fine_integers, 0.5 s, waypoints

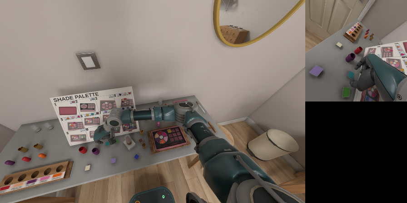R 429 195 36, 0 1 -100, 1 100 1, 20, tips 15 22 124, 15 72 126, 7 44 74, -10 40 66, -22 39 59. Base. Camera 132 -19 629, 68 -15 -72, -22 -98 0
42898,19523,3586,217,31396,176,2033,1471,2245,12433,1539,7154,12557,658,4403,7411,-975,3999,6583,-2152,3909,5905,0,0,0

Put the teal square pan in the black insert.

42734,19717,1158,-215,31427,144,2030,1485,2239,12431,1534,7160,12555,656,4401,7419,-978,4005,6552,-2131,3910,5907,-13,-11,3
